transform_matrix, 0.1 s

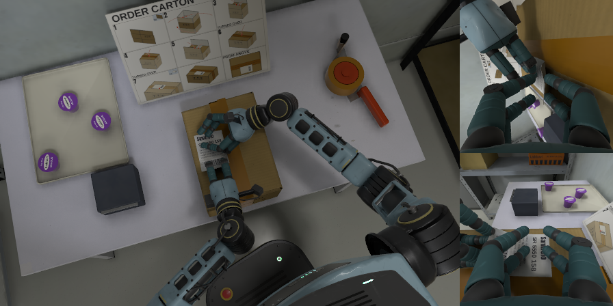R 519 -66 153, 27 83 -50, 95 -31 0, 20, tips 18 -18 131, 19 18 131, -19 18 131, -19 -19 131. L 443 -48 161, 83 -27 -50, -47 15 -87, 12, tips 18 19 128, 19 -9 126, -19 -9 126, -19 20 131. Base. Camera 207 61 1250, 22 -14 -97, -54 -84 0
right matrix: 0.154 0.951 0.266 0.519 0.472 -0.308 0.826 -0.066 0.868 -0.001 -0.496 0.153; gripper: 0.020; thumb: 0.018 -0.018 0.131; index: 0.019 0.018 0.131; middle: -0.019 0.018 0.131; ring: -0.019 -0.019 0.131
left matrix: -0.310 -0.473 0.825 0.443 -0.951 0.154 -0.269 -0.048 0.000 -0.868 -0.497 0.161; gripper: 0.012; thumb: 0.018 0.019 0.128; index: 0.019 -0.009 0.126; middle: -0.019 -0.009 0.126; ring: -0.019 0.020 0.131
base: 0.000 0.000 0.000

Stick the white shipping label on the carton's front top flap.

right matrix: 0.154 0.951 0.267 0.519 0.472 -0.308 0.826 -0.066 0.868 -0.001 -0.497 0.153; gripper: 0.021; thumb: 0.018 -0.018 0.132; index: 0.019 0.019 0.131; middle: -0.019 0.018 0.132; ring: -0.019 -0.024 0.134
left matrix: -0.309 -0.473 0.825 0.444 -0.951 0.155 -0.267 -0.048 -0.001 -0.867 -0.498 0.162; gripper: 0.000; thumb: 0.018 0.010 0.125; index: 0.019 0.003 0.121; middle: -0.019 0.004 0.121; ring: -0.019 -0.002 0.121
